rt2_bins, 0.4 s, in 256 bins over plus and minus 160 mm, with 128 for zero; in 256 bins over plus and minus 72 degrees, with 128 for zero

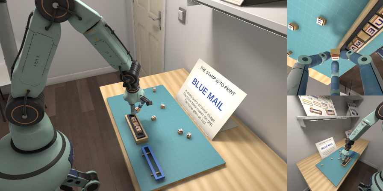R 388 57 99, 12 26 -96, -99 3 -11, 19, tips 0 -19 146, 18 10 147, -11 6 144. Base. Camera 169 -698 755, 26 76 -60, 94 -35 -3

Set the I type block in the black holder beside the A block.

0 111 123 119 139 155 95 248 128 128 128 127 128 128 128 128 128 128 128 128
